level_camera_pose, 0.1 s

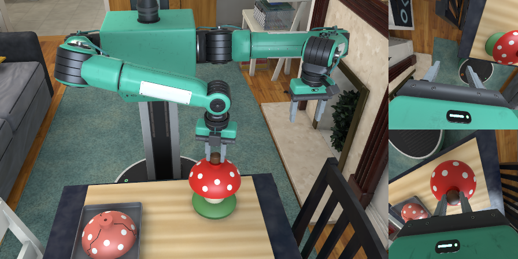R 55 697 772, 0 100 0, 98 0 -17, 31. L 322 606 844, 0 100 -1, -100 0 -7, 66. Base. Camera 908, -1 61 79, 100 1 0
R514674443500600500598500483031 L580652461500600499400500493066 B500500500

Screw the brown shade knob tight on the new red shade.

R514674443500600500584500446000
